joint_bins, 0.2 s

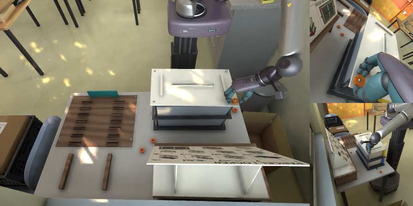R joints -79 78 -57 93 36 65 113, 414 187 253, 0 0 -100, -16 -99 0, 30, tips 13 23 125, 23 69 125, 6 68 125, -10 42 57, -22 42 51. Torso joints 929. Base. Camera 887 -115 917, -57 -7 -82, -3 100 -6

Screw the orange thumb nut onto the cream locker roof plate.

128 128 128 128 128 128 128 88 128 130 128 128 128 128 128 128 128 128 128 131 128 128 132 128 128 128 128
